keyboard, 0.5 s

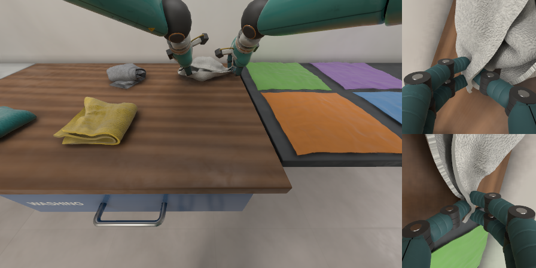R 124 204 570, 0 69 73, -20 -71 67, 0, tips 0 -8 146, 12 7 148, -12 7 148. L -58 191 549, -1 64 77, 37 72 -59, 0, tips 0 10 147, 12 -7 148, -12 -7 148. Base. Head 0 45. Camera 1035, 0 71 71, 100 0 0

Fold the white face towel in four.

R> r6 s2 l1 thumb 0 17 -9 index 0 -13 -7 middle 0 -13 -7 L> a2 r6 s1 x1 thumb 0 -15 -8 index 0 11 -6 middle 0 11 -6
